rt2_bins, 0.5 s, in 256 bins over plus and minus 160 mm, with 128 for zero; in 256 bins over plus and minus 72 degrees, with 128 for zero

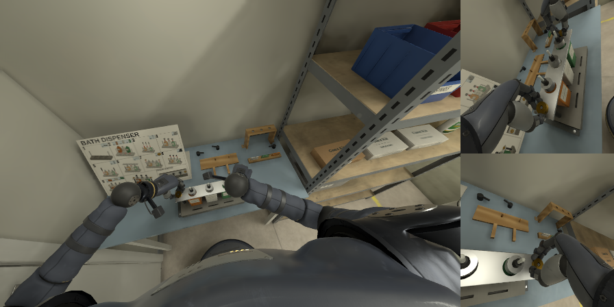R 399 -112 138, 0 0 -100, 88 -47 0, 15, tips 16 33 123, 23 59 124, 6 68 125, -10 41 59, -21 40 53. L 402 149 138, 0 -1 -100, -66 75 0, 16, tips 13 -33 124, 23 -67 126, 6 -60 123, -11 -43 56, -22 -41 51. Base. Camera 122 -16 763, 56 -13 -82, -23 -97 0

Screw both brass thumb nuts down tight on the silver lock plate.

0 128 128 127 128 128 127 255 128 125 129 128 128 128 128 133 129 128 129 127 128 129 127 128 128 128 128 128 128 247 128 135 130 129 123 129 128 126 129 128 129 130 128 128 129 128 128 128
